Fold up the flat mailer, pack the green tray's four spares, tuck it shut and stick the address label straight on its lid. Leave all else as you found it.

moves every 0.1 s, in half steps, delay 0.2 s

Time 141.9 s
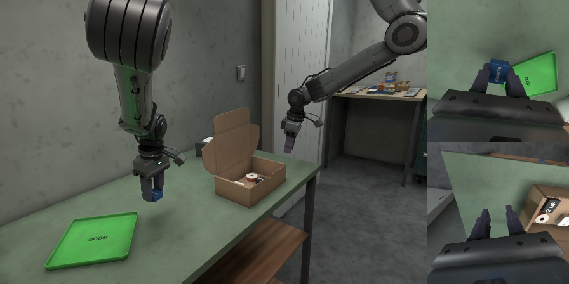C519 R569596497487598512456506410034e627495432 L453596420488599508447500415036e474489344

L603498512500520500500
L601498521500518500500
L596496533500512500500
L590496544
L587496555e514540552
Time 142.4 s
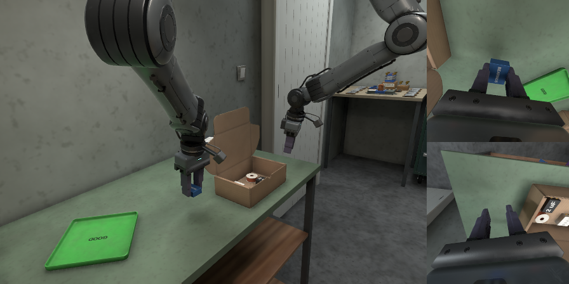C519 R569596497487598512456506410034e627495432 L481595424489599510433500426036e475489343

L584496560
L581496563
L582498561
L582500561
L582506559
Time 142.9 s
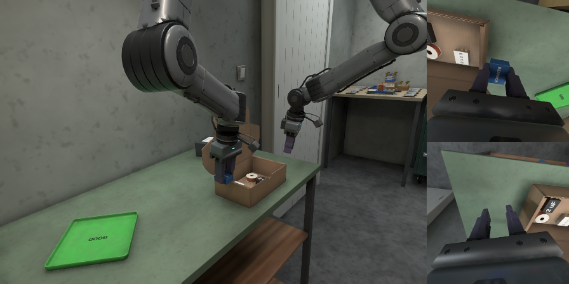C519 R569596497487598512456506410034e627495432 L505594439490599510432500427036e480500358

L572530551
L556556541
L530574521e546510542
L510582508
L498572501
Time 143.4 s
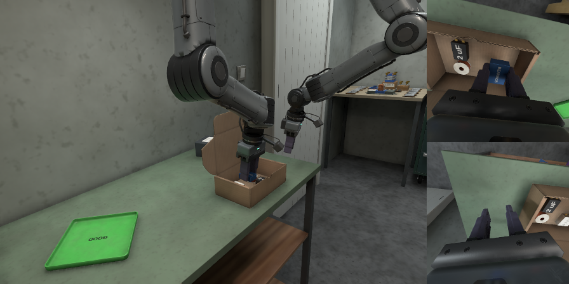C519 R569596497487598512456506410034e627495432 L524603453489599510432500427036e493508377

L499552498500500500514
L499526498
L500508500
hold
hold
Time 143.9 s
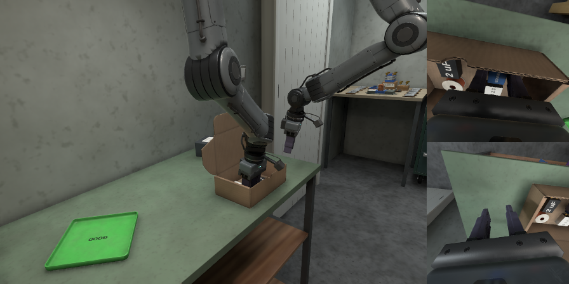C519 R569596497487598512456506410034e627495432 L525617453489599510432500427048e500509384

hold
L499500498
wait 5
L498498501
hold
hold
hold
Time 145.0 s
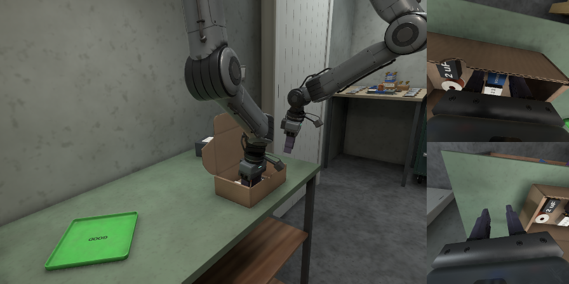C519 R569596497487598512456506410034e627495432 L524617454489599510432500427050e500509384

L502458499
L500416500
L499404496e456496468
L499412498e454498483
L500446500500500500500e472498495
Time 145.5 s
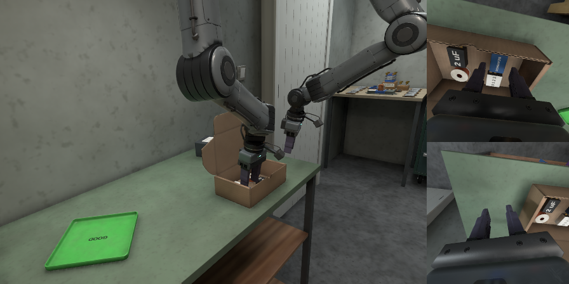C519 R569596497487598512456506410034e627495432 L524605453489599510432500427050e496508380

Le490498501
hold
L498500501
B499499501
L500500500 B492496507
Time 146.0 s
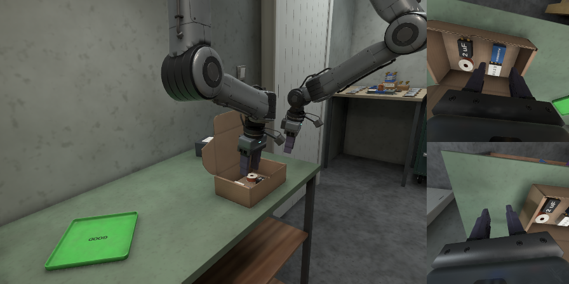C519 R569596497487598512456506410034e627495432 L524596453489599510432500427050e490508378

B481488517
B469480528
B460474536
B455471540
B455470541
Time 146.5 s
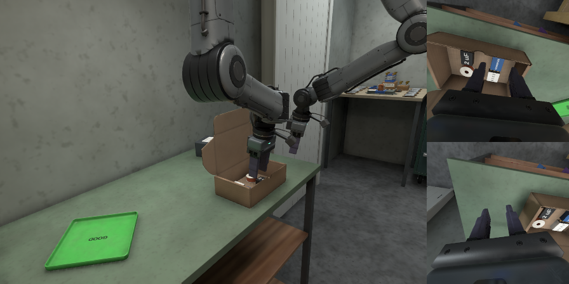C519 R575596494487598512462506408034e634495432 L533596447489599509437500422050e501508372

B459473538
B467478531
B478486520
B491494509
hold
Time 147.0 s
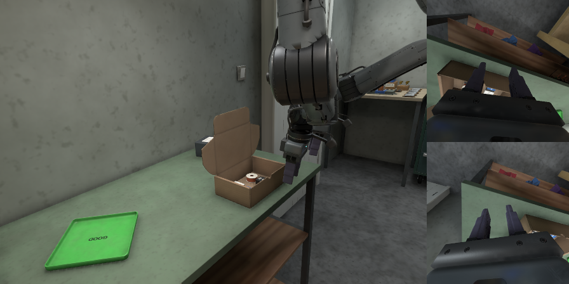C519 R591596488485598510475506403034e658495436 L556596436488599508448500414050e535508356

hold
hold
hold
hold
hold
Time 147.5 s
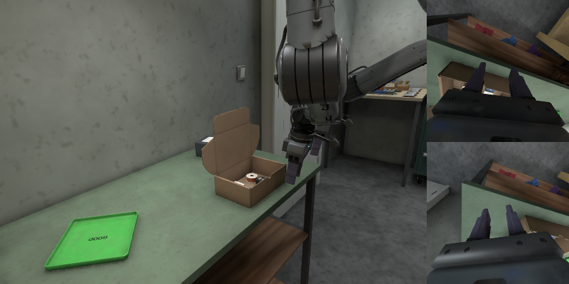C519 R590596488485598509476506403034e660495436 L556596436487599508449500414050e538508355

R500504500 L500504500
R500512500e500514500 L500514500e500514500
R500522500e502524499 L500522500e498524501
R500520500e502522499 L500518500e498522501
Le500510500
L500502500
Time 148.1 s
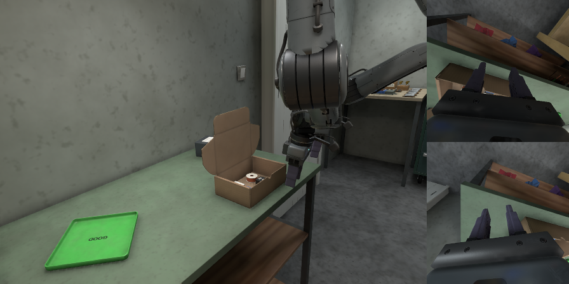C519 R591599488485598509476506403034e661498436 L556599435487599508449500414050e538511355

hold
hold
hold
R500478500500490500500 L498466501504516501500
R499456498499482498500 L495434497511530501500
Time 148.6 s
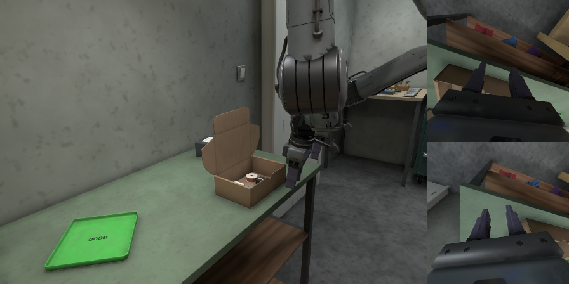C519 R590600488485598509476506403034e661499436 L556600436487599508449500414050e538512355

R494452500499478498500 L483436482513534503500
R488458503499478498500 L470450466513534503500
R479464508499478498500 L463460454513534501500
R470468510499478498500 L458466445511536501500e440448415
R462472514498480499500 L454466444513536503500e433440419
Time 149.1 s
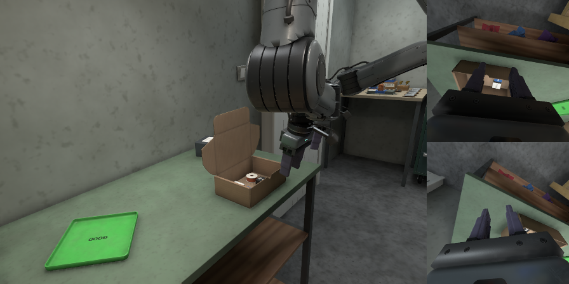C519 R589589488485599507494506400034e664497438 L552586431490597521427507432050e525508345

R459476517498480499500 L453466448513534503500e434432424
R457476516499478498500 L455468448513534501500e433426435
R461476517499480498500 L459470455511532501500e433428450
R475486509500488500500e459512480 L474482474506520500500
Re469500461
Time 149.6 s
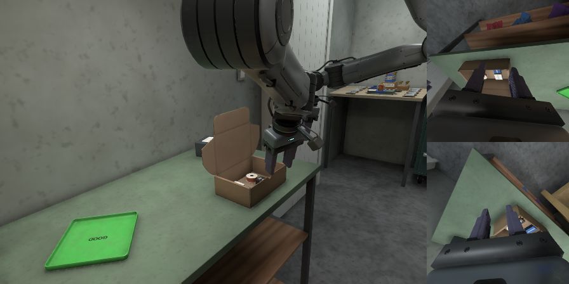C519 R578582492486599503515505401034e657502441 L539576416497594535409512461050e507491323

Re473496460 L504500499
R501500502500500500500e474496464 L500500500
Re473496468
Re474494472
Re474494474
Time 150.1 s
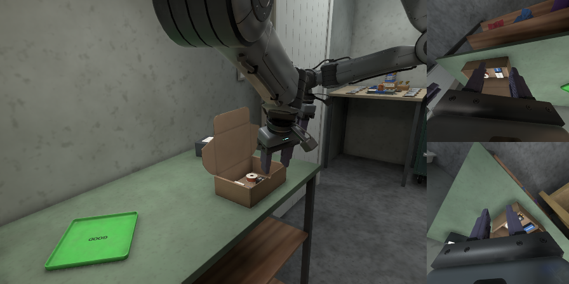C519 R576581493485599502518504402034e647503432 L537575413499593536407512467050e502485320

R492496502499496498506e479502491 L487496499504508501491
R473484509499486498500e489514520 L465486493509522502500
R459476517501480498500e494520539 L448480497511532503500
R457476518501478498500e488520542 L443482511513534503500
R459476517499478498500e484520540 L441484526513534501500
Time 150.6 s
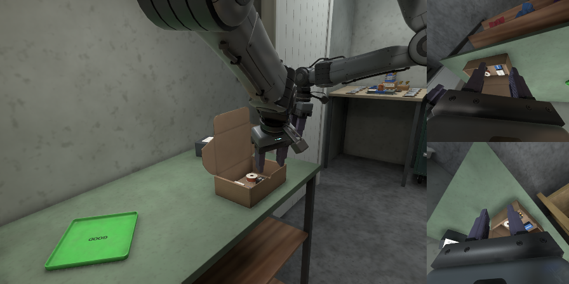C519 R572578495486599501525504403040e640504428 L532573412502591540403512478047e498481319

R459476517498478499500 L437488537511536501500
R460474519499478498500 L433490545511534501500
R459474517500478500500 L435490544513534501500
R459476517499478498500 L437492544513534501500
R459476515498480499500 L435492544511534501500
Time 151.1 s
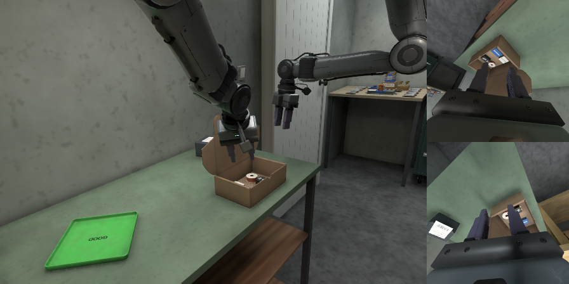C519 R561571499488599498545503411040e635509440 L515569422516586548401511512041e485473322

R459476517499480498500 L436490546511536503500
R459476515499478498500 L436490546513534503500
R461476517499478498500 L437492544513534501500
R461476517498480501500 L437492544513534501500
R462478514498482501500 L439492543511534503500
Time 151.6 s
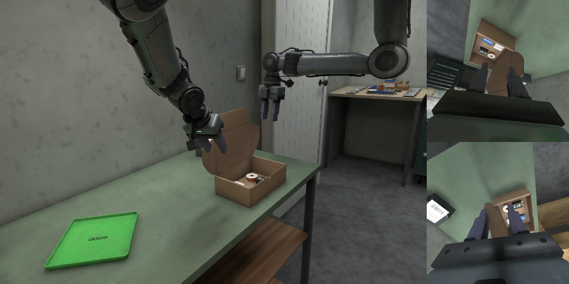C519 R549565504491599495563501422040e626512449 L497567434531581550411506545041e478474332

R468482513499482498500 L442492538511532503500
R478486510499488498500 L458492528508522500500
R491494505500496500500 L482498511
L498502501500502500500
hold
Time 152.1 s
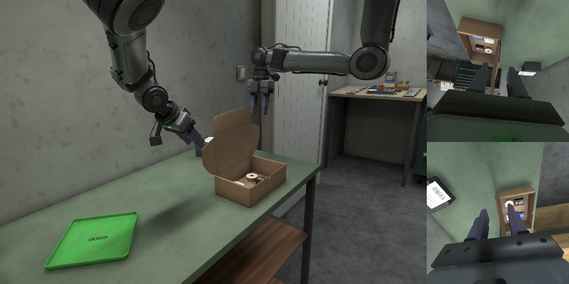C519 R541560507493599493574500432040e616513455 L482564444543576548426499568041e472476347

R500500500500500500500
hold
hold
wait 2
R496532499 L512528515
R491562498 L524552529
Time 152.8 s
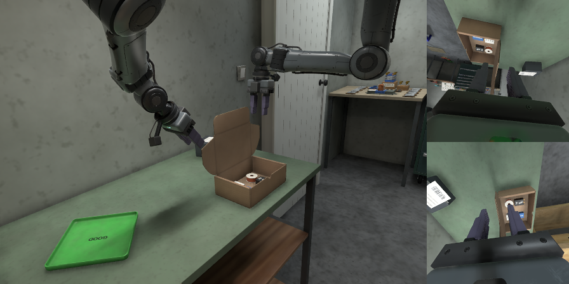C519 R541560507493599493574500432040e616513455 L483565444543576548427499568041e471476347

R495562497 L529552532
R495548497500498500460 L521540523501498502460
R495534497 L512528515
R498522499 L509516510
R498510499 L505506505
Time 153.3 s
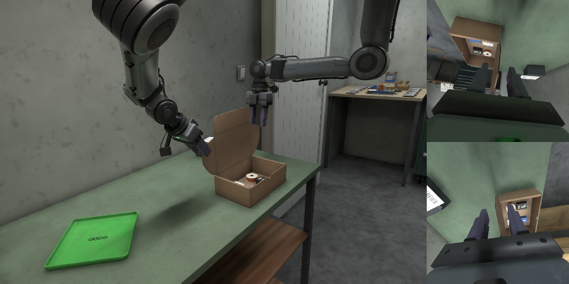C519 R540572507493599492574500433040e616513456 L488575450543576548426499567041e475483354

R499502498501504502500 L502502501498498501500
R505500497500518500500 L505500497500484500500
R508500492500530500500 L508500492500470500500
R511500487500536500500 L513500488500462500500
R510500485500538500500 L512502491500460500500
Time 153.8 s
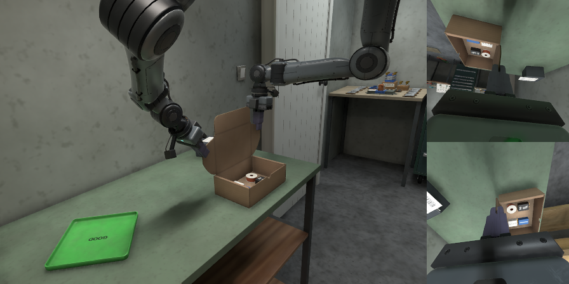C519 R540575506492599493570500429002e617513456 L489577451540577550423499563002e476485354

R509500487500538500500 L513500493500462500500e522500459
R507500488500538500500 L513500494500462500500
R505500488500540500500 L514502496500462500500
R505500486500540500500 L515502496500462500500
R505500486498538499500 L515502496500462500500
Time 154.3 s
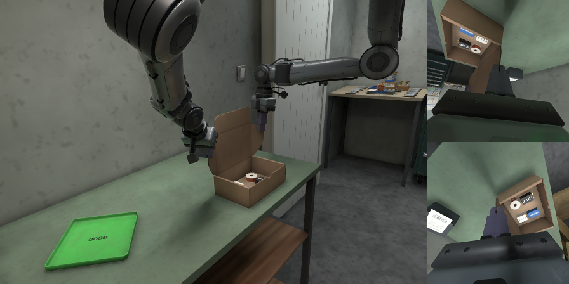C519 R542575502490599497541501409002e622513453 L493577449520576561405499531002e483486341

R505500486498538499500 L516502498499462498500
R502500485500538500500 L515502500500464500500
R502500485500538500500 L515502502500464500500
R500500485500538500500 L515502502500462500500
R498500486498538499500 L514502505500462500500
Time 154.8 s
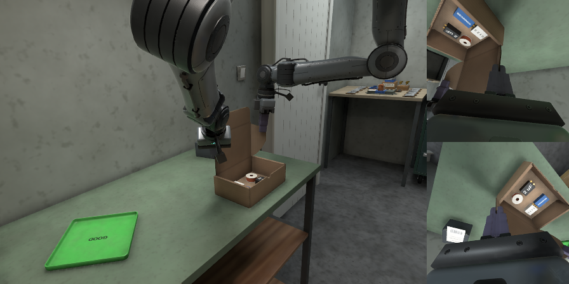C519 R543575498489599500505501400002e627513453 L497577448496576565400499495002e493490334

R498500486498538499500 L514502505500464500500
R496500486500538500500 L514502507500464500500
R496500486500538500500 L515502509502462499500
R494500487498538501500 L513500509500462500500e551534528
R493500487498538499500 L511500510500462500500e549534537
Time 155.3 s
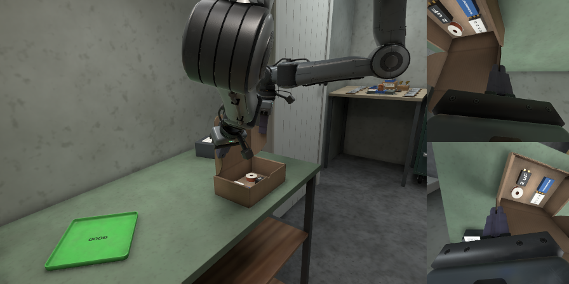C519 R543575494490599504468501405002e629513456 L501577449473576559409499460002e507498335

R491500488499538498500 L509500510500462500500
R493500487500538500500 L509502512502462499500
R495502489501534502500 L511502510502466501500
R505508486507522511500 L514508498511478510500
R516514483518508520500 L517514487520492520500
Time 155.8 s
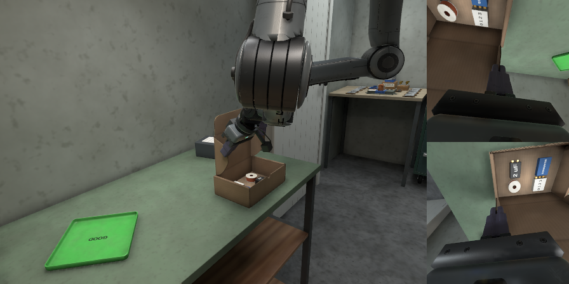C519 R541575490492599508436500423002e627514461 L505577451454576546429500429002e522508345

R523518477523502525500 L519518478523498525500
R522520480523500525500 L516520481521500525500
R521522484521500523500 L514520484521500525500
R519522485521500523500 L515522486523498525500
R519524485521500525500 L515524486523498525500
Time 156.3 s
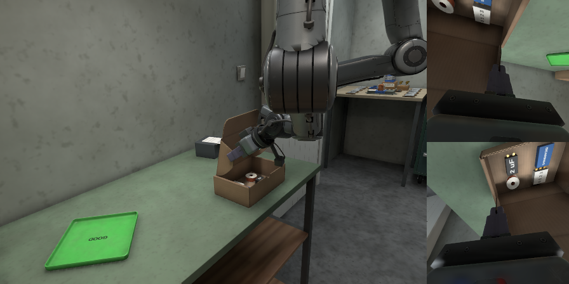C519 R544579486474594524429499430002e639510447 L509581448438558553436501423002e532510348

R519526487523500525500 L513524486523498525500
R517526487523500523500 L509524487523498525500
R513526488521500523500 L510524489523498523500
R509516494510500516500 L507514494514498513500
L503504497
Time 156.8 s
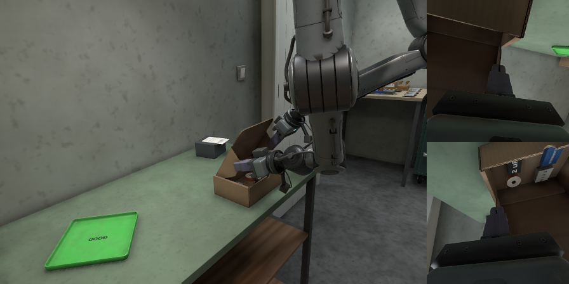C519 R549586482454577543430498429002e651505441 L513587445428528563435503424002e544512358

hold
L498500499
R500500500500500500520
hold
hold
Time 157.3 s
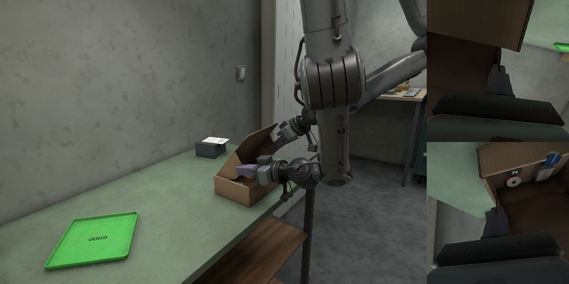C519 R550588481449572547430497428002e653504441 L515589444426521564435503424002e549512365

hold
hold
hold
R503496497
R525470485
R547444473
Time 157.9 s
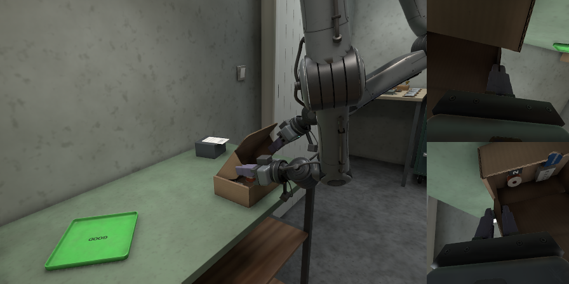C519 R550588481449572547430497429022e653504441 L514589444426521564436503424002e549512364

R548450479502488493500
R536466495507474486500
R529474507508470483500
R529476509506470482500
R531476508506470482500
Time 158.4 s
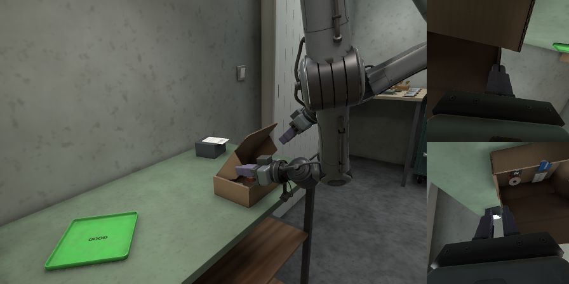C519 R559577477448574543437502422022e666498442 L514589444425521563436503423002e549512365

R530476511506470482500
R522476511506470482500
R515476510506472484500
R508476508506472484500
R503474510506470482500
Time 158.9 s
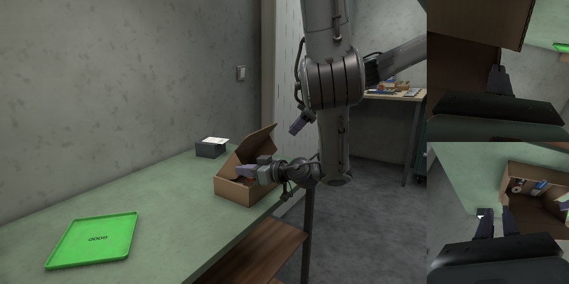C519 R567571479451580533464516408022e676493454 L514589444425521563436503423002e549512365

R494474510506470482500
R488474509506472484534
R483474505506470484500
R479474506506470482500
R474476505504472482500e469524537
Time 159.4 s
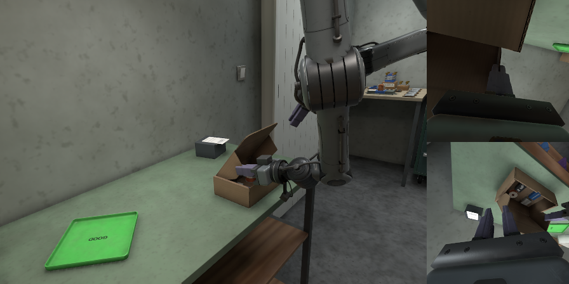C519 R567563482456586525494525403022e677493464 L514589444426521563436503423002e549512365

R469478502504470482500e462526537
R463480500506470482500e452530536
R452480492506472484500e437534542
R435484480506472484500e412538557
R418488470506472482500e388540555
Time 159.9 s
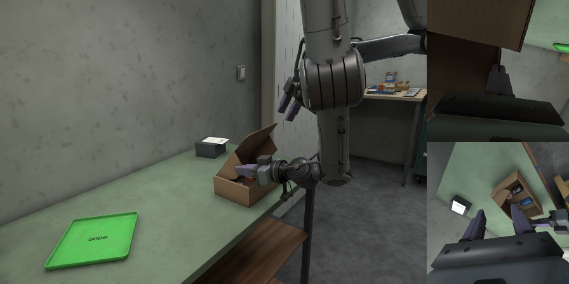C519 R559557483465592517527528408056e667499475 L514589444426521563436503423002e549513364

R408492466506472484500e380540530
R409496460504472484500e382536500
R412500451504472484500
R420502449504474484500
R434506447505476486500
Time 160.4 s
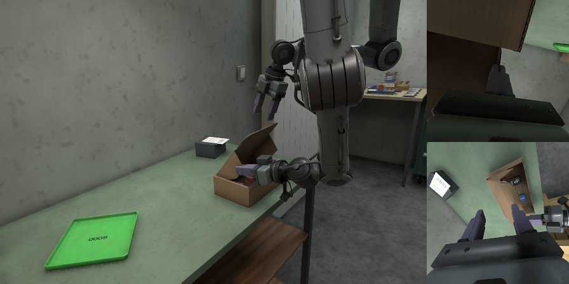C519 R537554475476596515555526421056e638509485 L514589444426521563436503423002e549513364

R451510449503480489500
R483518461500488494500
R511522472
R525524479
R524522481
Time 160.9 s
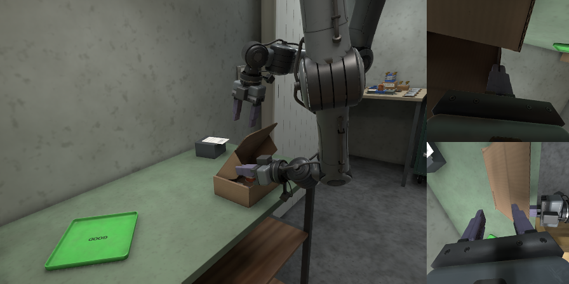C519 R522557461485598514573521434056e616512481 L514589444426521564436503424002e549513364

R524526481
R523536479
R520548482 L498500501500500500500
R513556488 L499500502
R505556497
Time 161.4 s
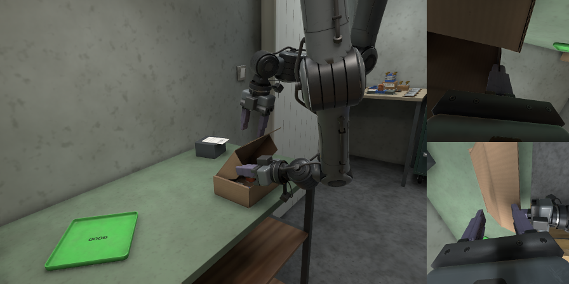C519 R528564456484598514572521434055e620512482 L514589444425520564436503423002e550513365

R501546502
R502520499
R505494497 L500498500500500500520
R504478499
R502476499 L503498495e510498491
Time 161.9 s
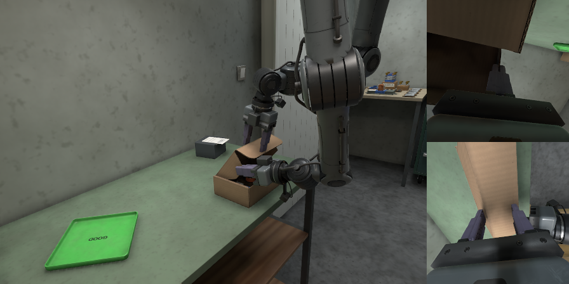C519 R529575454484598514573521434056e621512480 L514589444426520564436503424002e550513365

R500484500 L526492474e529492469
L543488451499500498540e537484445
R502500499 L514496436494502491540
L471502437489504482540
L458508459485506475540
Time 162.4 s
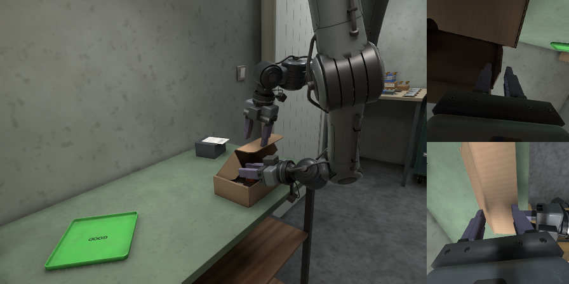C519 R530570454485598514573521434056e621512481 L520588438426521564436504424036e554511358

L469512485482508472529
L477514498480508470500
L475514498480508470500
L477512498482508470500
L476512496482508470500
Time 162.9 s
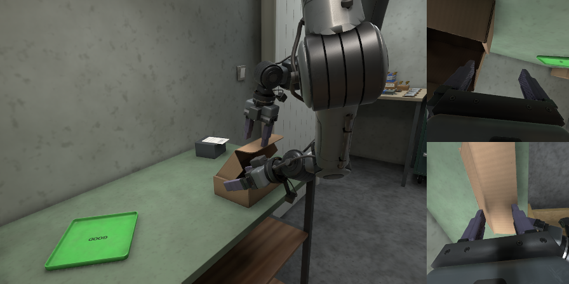C519 R530570454485598514573521434056e622512481 L512590429437547562433508426094e538505336

L474514495480508470500
L474512496480506470500
L475512498480506470500
L480514501482508470500
L474516519486506479500
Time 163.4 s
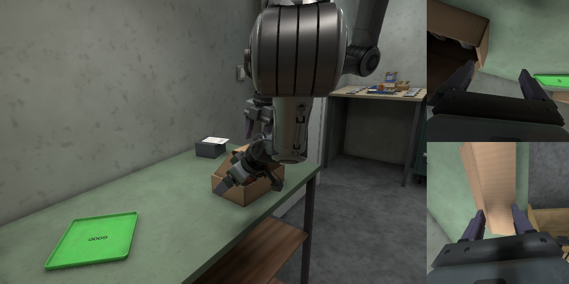C519 R530570454484598514572521434056e622512481 L505593428459573555430514430094e522500329

L470520537490502486500e470514537
L480528541
L487534530
L498532517
L499522504
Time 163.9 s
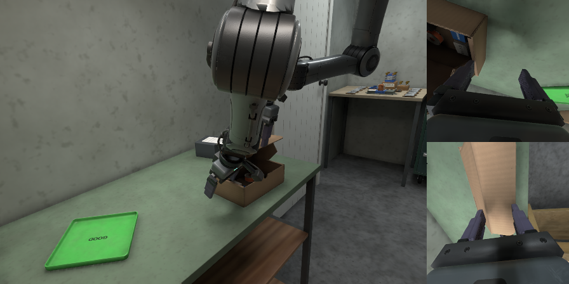C519 R530570454485598514573521434056e622512481 L498599435475585547430518430094e513501334

L499522496
hold
hold
hold
R490518509500510500500
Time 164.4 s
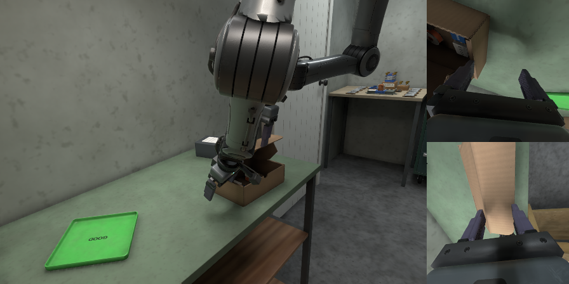C519 R530570454485598514573521434056e622512481 L498602437477584550430522432094e514502337

R481536515500518500500
R483544515501512502500
R492548510501504502500
R491550513
R490540515
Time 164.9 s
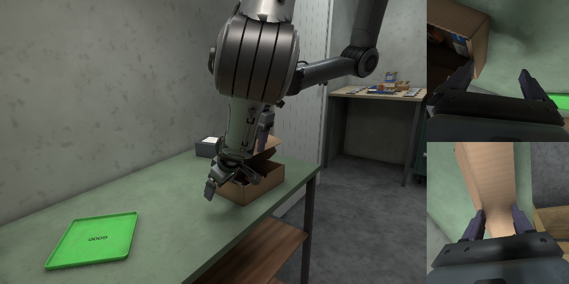C519 R528576456486598515567521429056e619512479 L498602437478584550431522432094e513502337

R486532518
R486530518
R493530512
R500530506
R504530501
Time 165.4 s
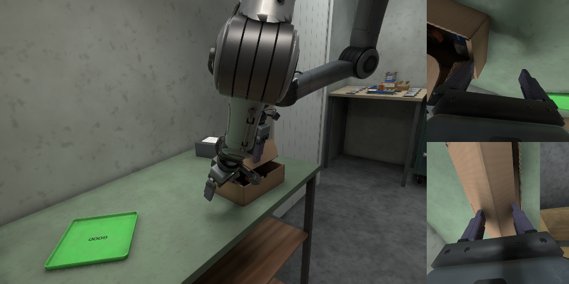C519 R524586459486598515567520429056e617513475 L498602437478584550431522432094e513502337

R508530498
R511530493
R513530493
R517522487
R524512481
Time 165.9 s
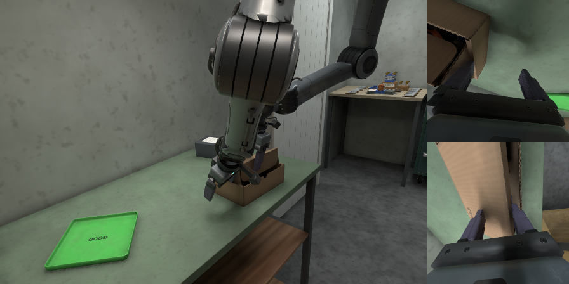C519 R525593458485598516567522429057e616513474 L498602437478584550431522432094e513502337

R529510476
R527514476
R519520485e506502484
R511526493
R507526496
